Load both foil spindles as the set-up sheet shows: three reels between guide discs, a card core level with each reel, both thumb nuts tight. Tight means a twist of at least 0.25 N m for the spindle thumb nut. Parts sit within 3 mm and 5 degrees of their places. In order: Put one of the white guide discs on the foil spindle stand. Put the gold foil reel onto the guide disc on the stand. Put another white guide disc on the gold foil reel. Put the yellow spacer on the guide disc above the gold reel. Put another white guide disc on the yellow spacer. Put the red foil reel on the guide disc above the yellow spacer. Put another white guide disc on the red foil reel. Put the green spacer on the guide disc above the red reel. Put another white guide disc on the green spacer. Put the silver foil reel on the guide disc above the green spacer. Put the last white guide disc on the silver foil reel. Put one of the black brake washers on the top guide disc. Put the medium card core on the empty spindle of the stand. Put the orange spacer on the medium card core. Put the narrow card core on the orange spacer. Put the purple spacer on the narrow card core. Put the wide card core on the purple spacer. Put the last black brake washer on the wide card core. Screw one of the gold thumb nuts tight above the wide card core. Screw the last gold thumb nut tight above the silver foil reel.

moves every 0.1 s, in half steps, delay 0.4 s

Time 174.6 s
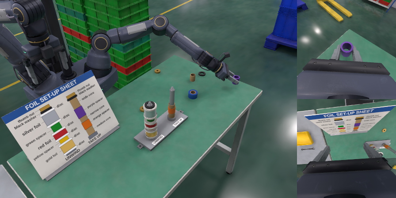C539 R409623439500600500568500573110e342579476 L615710542582557489486500401034e509643589

L412448444498514500500
L412448444500514500500
L412448442500516500500
L410446442500516502500
L410448442500514502500
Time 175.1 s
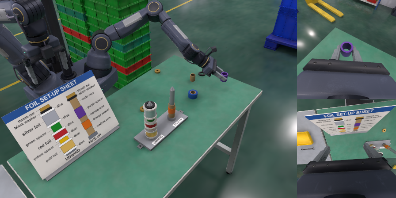C539 R409623439500600500568500573110e342579476 L593695528579557478473500404034e503626596

L410452444500514500500e475460492
L410452442500514500500e477464492
L410454442500514500500
L408456440500516500500
L408462440500516500500
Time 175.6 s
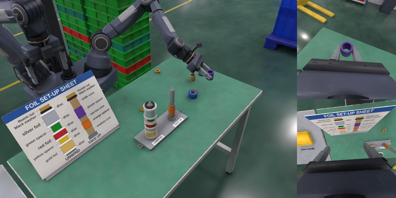C539 R409623439500600500568500573110e342579476 L570682514575557468461500408034e495612595

L406464439500516500500
L406470439500516500500
L408474440500516500500e496490476
L417480446500516500500
L429486452500512502500
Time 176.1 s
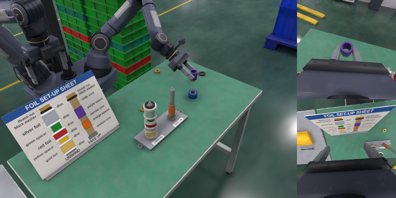C539 R409624439500600500568500573110e342579476 L547671499571557458449500414034e489603592

L446494465500510502500
L466502479500506500500
L483502492
L494500497
hold
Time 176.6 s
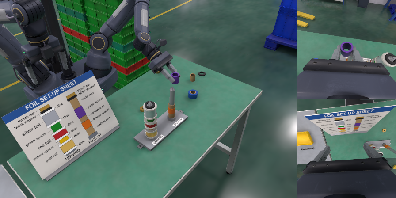C539 R409624439500600500568500573110e342579476 L524665484564557449438500422034e487600585

hold
hold
L498498502
hold
hold
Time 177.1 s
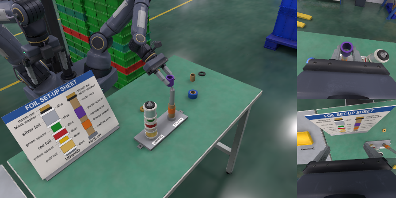C539 R409624439500600500568500573110e342579476 L520665480563557447436500423034e488600583

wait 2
L508502495
L515508489
L513518491
L504524498
L498532502
L498540502
L498556500e533542489
L498570500e541554486
